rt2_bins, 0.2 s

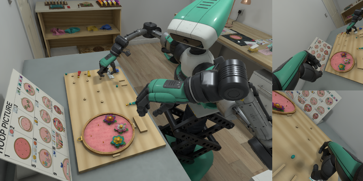R 509 -216 880, 0 1 -100, 94 35 1, 25, tips 16 19 107, 17 75 108, 6 44 74, -10 41 66, -21 39 60. L 440 382 1156, 20 -16 -97, -77 59 -26, 12, tips 15 -33 125, 21 -60 125, 4 -60 126, -12 -61 122, -28 -63 109. Base. Camera 583 724 1504, -21 -76 -61, -97 22 6

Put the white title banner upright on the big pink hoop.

0 125 92 128 128 127 116 189 128 128 128 128 128 128 128 128 128 128 128 128 128 128 128 128 128 128 128 128 128 223 128 128 128 128 128 128 128 128 128 128 128 128 128 128 128 128 128 128
